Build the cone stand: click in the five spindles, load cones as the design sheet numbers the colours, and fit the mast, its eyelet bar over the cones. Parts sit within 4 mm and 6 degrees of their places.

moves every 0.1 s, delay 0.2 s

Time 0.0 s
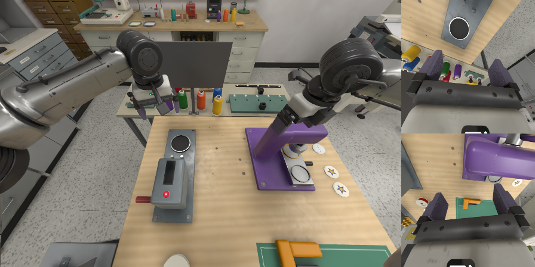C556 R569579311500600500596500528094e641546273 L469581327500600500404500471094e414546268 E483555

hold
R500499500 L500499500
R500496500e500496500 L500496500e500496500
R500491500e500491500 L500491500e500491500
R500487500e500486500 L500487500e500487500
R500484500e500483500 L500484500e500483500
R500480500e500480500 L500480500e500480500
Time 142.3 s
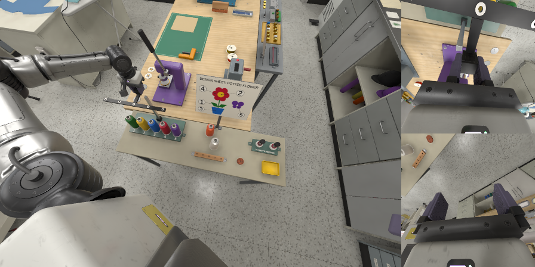C569 R605575225500600500577500436094e614543144 L423641365500600499402500520026e367567312 E539569

L509507497
L509506497
L508506498
L506507499
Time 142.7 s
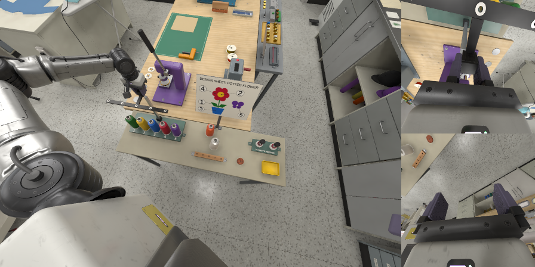C569 R605575225500600500577500436094e614543144 L426644364500600499402500521026e369568314 E539569

L503507499
L501506500
L500506500
L500506500
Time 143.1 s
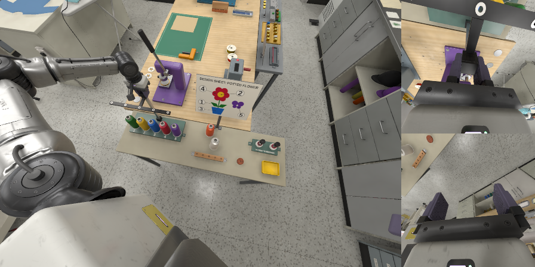C569 R605575225500600500577500436094e614543144 L428646364500600499402500520026e370569316 E539569

hold
hold
hold
L500506499
L500510499
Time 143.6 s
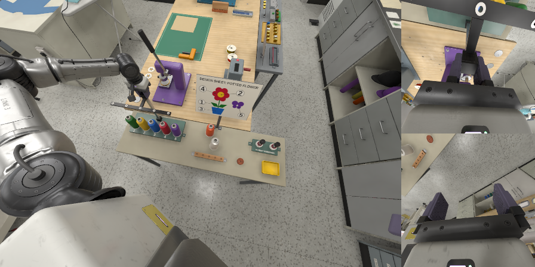C569 R605575225500600500577500436094e614543144 L428648364500600499402500520026e370569316 E539569

L500512498
L499513498
L499514498500500500500
L500514498
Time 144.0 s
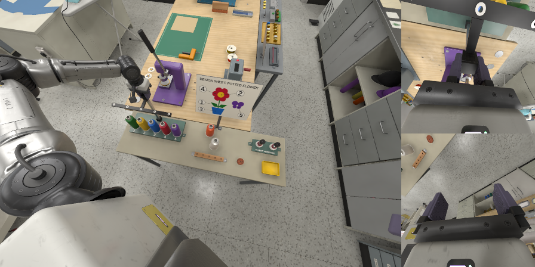C569 R605576225500600500577500436094e614543144 L428651364500600500402500520026e371570317 E539569

L500514498
L500513498
L499510498
hold
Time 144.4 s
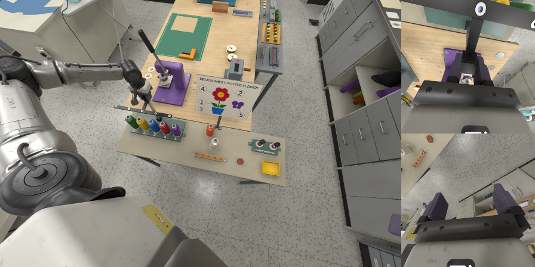C569 R605576225500600500577500436094e614543144 L428654364500600500402500521026e372571317 E539569

hold
L500505498
L501501499
L501500499
hold
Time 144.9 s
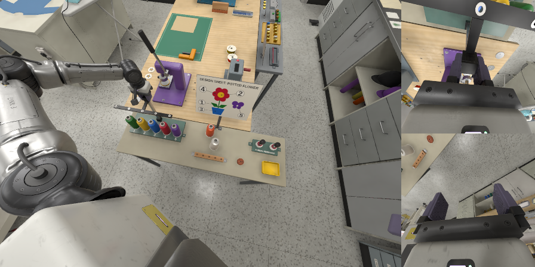C569 R605576225500600500577500436094e614543144 L428654364500600500402500520026e372571318 E539569

hold
L500500500500500500510
hold
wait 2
L500500500499500500524
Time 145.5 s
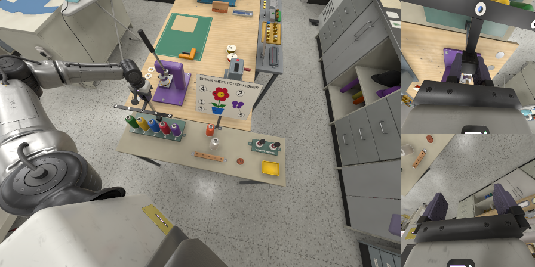C569 R605575225500600500577500436094e614543144 L428654364500600500402500521026e372571318 E539569

hold
hold
hold
hold
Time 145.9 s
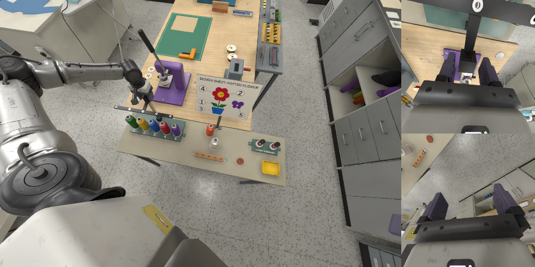C569 R605575225500600500577500436094e614543144 L428654364500600499402500521050e372571318 E539569

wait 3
L501500497
L502500495500500500460
L501500496500500500460
L500500499500500500460
hold
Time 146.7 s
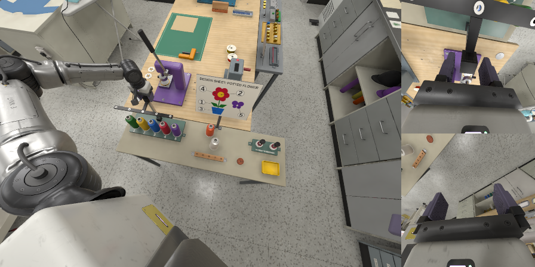C569 R605575225500600500577500436094e614543144 L429654363500600499402500521050e372571317 E539569

L500500500500500500460
L500500500500500500460
hold
hold
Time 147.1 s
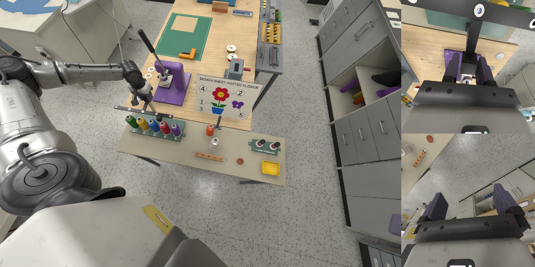C569 R605575225500600500577500436094e614543144 L429654362500600499402500521027e372571317 E539569

hold
hold
L500501501500497499500
L500501502499494499500
L500501502499492499500
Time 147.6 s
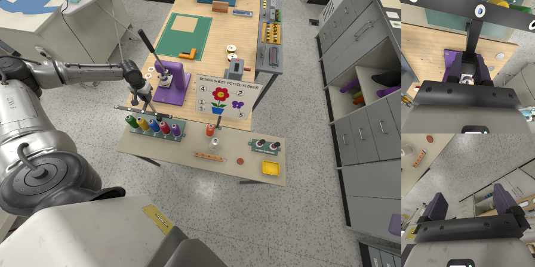C569 R605575225500600500577500436094e614543144 L429654363500600499402501519026e372571317 E539569

L500501502499492500500
L500500502499492499500
L501500501499493499500
L501500501499495498500
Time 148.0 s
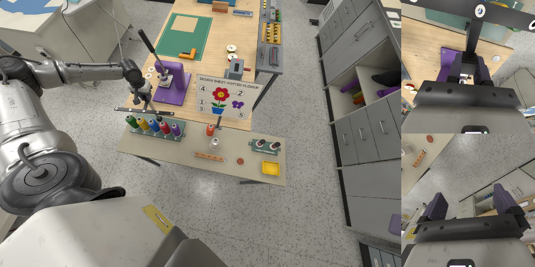C569 R605575225500600500577500436094e614543144 L428654364500600498400500509026e372571318 E539569

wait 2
L501500501500499498500
L501500501500503499500
L501500501500507499500
L500500500500509499500
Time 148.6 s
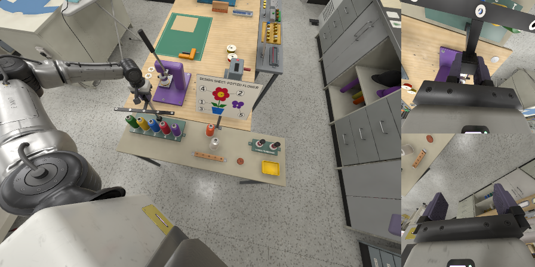C569 R605575225500600500577500436094e614543144 L428654364500600497400500510026e372571318 E539569

L499500499500509500500
L499500499501507500500
L500500500500504500500
hold
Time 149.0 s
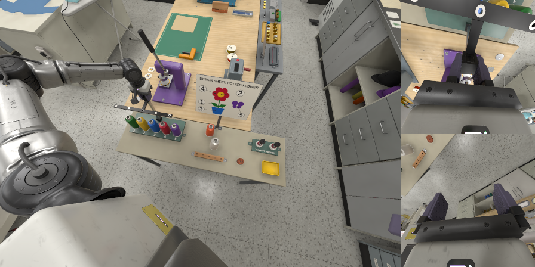C569 R605575225500600500577500436094e614543144 L428654364501600498402501522026e372571318 E539569

hold
hold
L500500500500500500510
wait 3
L500500500500500500524
